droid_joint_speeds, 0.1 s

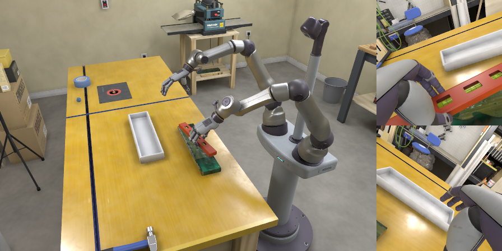R joints 2 17 84 -13 31 -2, 601 -360 181, 18 10 -98, 98 1 18, 106, tips 17 -25 128, 30 126 130, 5 128 131, -19 128 126. L joints -28 35 102 -75 26 97, 610 -5 94, 8 -26 -96, -99 -11 -5, 37, tips 17 -22 137, 25 -76 138, 5 -76 138, -14 -75 134. Camera 1076 1099 958, -29 -78 -55, -93 36 -2

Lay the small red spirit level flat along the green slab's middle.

[0.00, 0.00, 0.00, 0.01, 0.00, -0.01, 0.00, 0.000, 0.000, 0.000, 0.000, 0.000, 0.000, 0.000, 0.000, 0.000, 0.000, 0.000, 0.000, 0.10, 0.08, 0.08, -0.18, -0.44, -0.18, 0.79, 0.000, 0.000, 0.000, 0.000, 0.000, 0.000, 0.000, 0.000, 0.000, 0.000, 0.000, 0.000]
